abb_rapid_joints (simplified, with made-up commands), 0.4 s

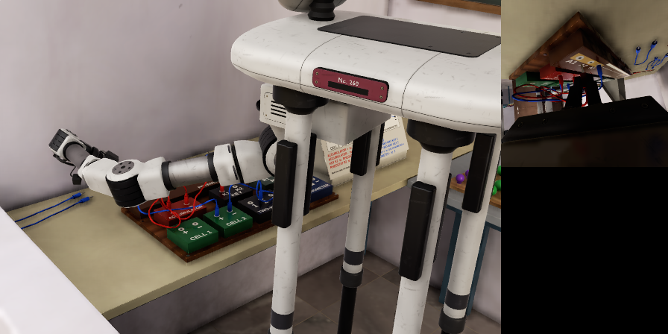R joints -44 75 84 62 57 105 -74, 757 2 896, -50 -60 -62, 77 -64 0, 10. Torso joints 670. Base. Camera -440 1020 1676, 55 -72 -42, -79 -61 3
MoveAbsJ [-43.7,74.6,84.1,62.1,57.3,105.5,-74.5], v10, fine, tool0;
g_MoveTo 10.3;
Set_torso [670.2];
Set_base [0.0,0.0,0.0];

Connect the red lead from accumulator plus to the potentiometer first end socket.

MoveAbsJ [-43.3,73.4,85.0,60.8,58.0,105.1,-73.0], v50, fine, tool0;
g_MoveTo 0.2;
